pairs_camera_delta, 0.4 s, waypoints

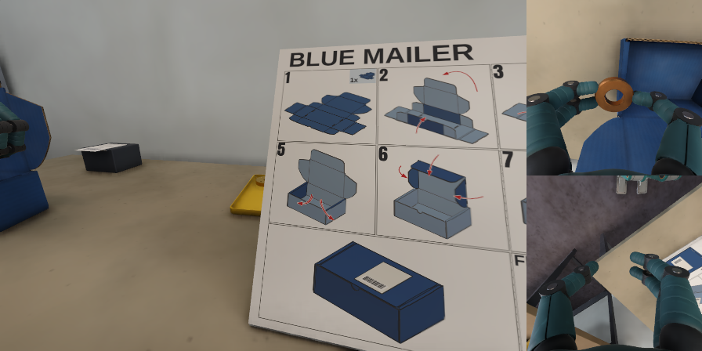R 404 74 -107, -10 92 39, -70 -34 63, 44, tips 0 -31 145, 12 30 147, -12 30 146. L -424 -23 320, 0 95 30, -100 0 -2, 42, tips 0 31 129, 12 -27 130, -12 -28 130. Base. Head 46 18. Camera 980, 0 -95 -31

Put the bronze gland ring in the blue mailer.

R: position x=+0 y=+0 z=+0 grip=+1 thumb thumb_x=+0 thumb_y=+0 thumb_z=+0 index index_x=+0 index_y=+0 index_z=+0 middle middle_x=+0 middle_y=-1 middle_z=+0 | L: position x=-100 y=+11 z=-18 rotation rx=+0.1 ry=+0.1 rz=+0.5 grip=-14 thumb thumb_x=+0 thumb_y=-8 thumb_z=-3 index index_x=+0 index_y=+6 index_z=-3 middle middle_x=+0 middle_y=+7 middle_z=-2
